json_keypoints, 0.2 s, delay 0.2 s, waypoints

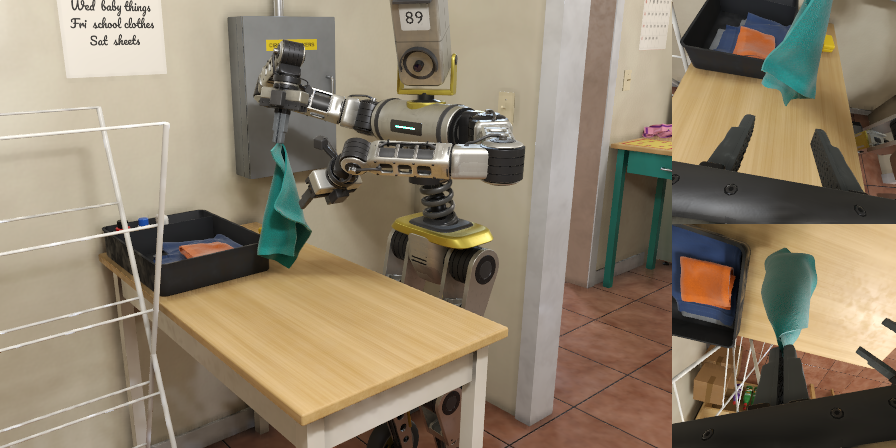R 419 -131 392, 24 4 -97, -49 87 -8, 2. L 434 48 268, -6 -78 -62, -100 8 0, 60. Base. Camera 1256 1225 631, -57 -77 -28, -80 60 -1
{"right": {"points": [390.6, -136.6, 508.3, 424.7, -141.1, 392.8, 413.7, -121.7, 391.0]}, "left": {"points": [440.7, 142.5, 342.4, 393.6, 51.4, 268.2, 473.8, 45.2, 268.5]}, "base": [0.0, 0.0, 0.000]}

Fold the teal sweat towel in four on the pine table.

{"right": {"points": [382.9, -137.6, 508.2, 417.6, -140.5, 393.0, 406.7, -123.9, 391.0]}, "left": {"points": [452.1, 125.4, 342.4, 394.7, 40.5, 268.2, 473.7, 24.9, 268.6]}}
